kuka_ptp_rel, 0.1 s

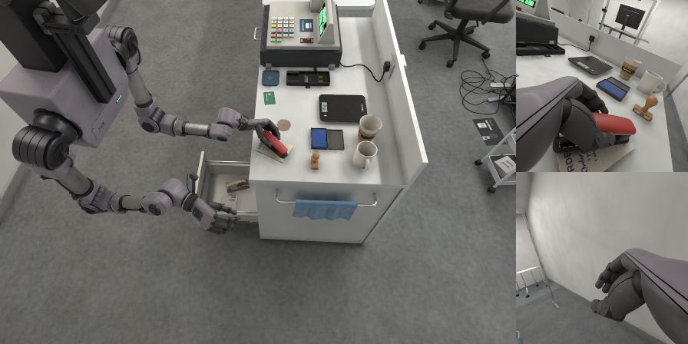R joints -11 -2 126 155 37 -107, 521 -179 928, 82 27 -51, 49 -79 38, 20, tips 15 29 124, 22 64 125, 5 64 126, -12 65 122, -32 66 110. L joints -2 -7 96 -24 -33 86, 567 243 808, 70 -43 -57, -53 -85 0, 29, tips 15 -21 124, 22 -67 126, 5 -64 126, -12 -60 122, -31 -61 110. Torso joints 417. Base. Camera 733 -558 1888, -15 50 -85, 97 23 -4

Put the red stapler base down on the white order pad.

R: GRIP(20.2)
L: PTP_REL {A1 -0.02, A2 0.18, A3 -0.06, A4 0.11, A5 0.05, A6 0.08}
L: GRIP(14.7)
